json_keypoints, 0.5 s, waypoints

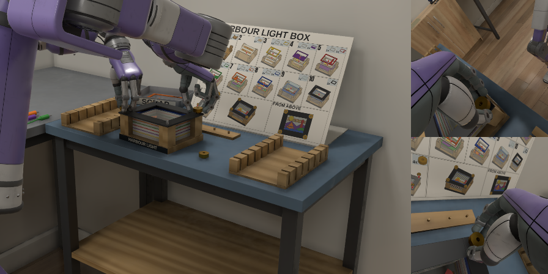R 587 5 90, 0 0 -100, 74 -67 0, 22, tips 17 29 124, 24 65 125, 7 66 125, -10 41 58. L 476 156 91, 1 0 -100, 36 93 0, 22, tips 17 -28 124, 24 -65 125, 6 -65 125, -10 -41 57. Base. Camera -525 -816 503, 77 55 -34, 59 -81 2
{"right": {"points": [587.3, 4.8, 210.4, 571.2, 18.7, 90.5, 602.2, -9.3, 90.4], "thumb": [16.5, 28.9, 124.3], "index": [23.8, 65.0, 124.9], "middle": [6.6, 66.3, 125.5], "ring": [-9.8, 41.4, 58.1]}, "left": {"points": [475.1, 155.6, 211.3, 483.7, 175.3, 91.4, 468.5, 136.3, 91.2], "thumb": [17.0, -28.4, 124.2], "index": [23.9, -65.2, 125.0], "middle": [5.7, -65.1, 124.9], "ring": [-9.8, -40.9, 57.2]}, "base": [0.0, 0.0, 0.000]}

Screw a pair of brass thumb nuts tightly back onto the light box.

{"right": {"points": [588.0, 4.5, 210.2, 564.6, 12.4, 90.3, 610.5, -4.0, 90.1], "thumb": [16.4, 25.1, 124.3], "index": [23.6, 68.6, 125.0], "middle": [6.6, 69.4, 125.5], "ring": [-9.8, 41.4, 58.2]}, "left": {"points": [475.1, 155.5, 211.0, 475.7, 179.3, 91.1, 476.4, 132.1, 91.0], "thumb": [16.5, -26.0, 123.2], "index": [23.8, -68.3, 125.0], "middle": [5.7, -68.1, 125.0], "ring": [-9.9, -40.9, 57.3]}, "base": [0.4, 0.2, 0.000]}
